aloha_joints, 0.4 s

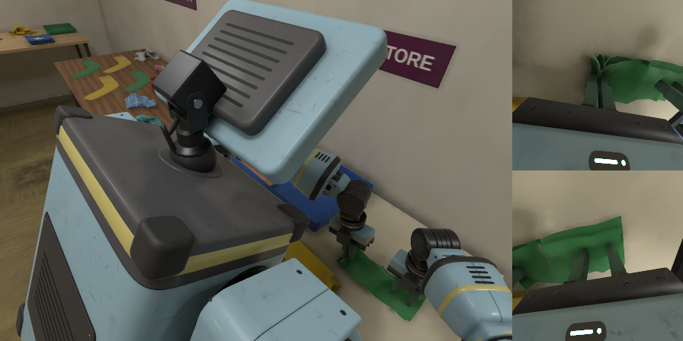R joints 95 52 -79 101 74 -85 47, 506 -291 15, 1 0 -100, 2 -100 0, 32. L joints 111 -6 -102 68 90 -67 75, 498 -132 19, 1 -18 -98, 1 -98 18, 5. Torso joints 388. Base. Camera -43 -326 714, 52 59 -62, 76 -65 2
[1.942, -0.108, -1.776, 1.189, 1.568, -1.171, 1.309, 0.04, 1.658, 0.914, -1.374, 1.762, 1.296, -1.489, 0.813, 0.29, 0.388, 0.000, 0.000, 0.000]

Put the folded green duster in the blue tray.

[1.941, -0.110, -1.776, 1.186, 1.568, -1.172, 1.307, 0.04, 1.651, 0.929, -1.372, 1.760, 1.294, -1.478, 0.795, 0.39, 0.388, 0.000, 0.000, 0.000]
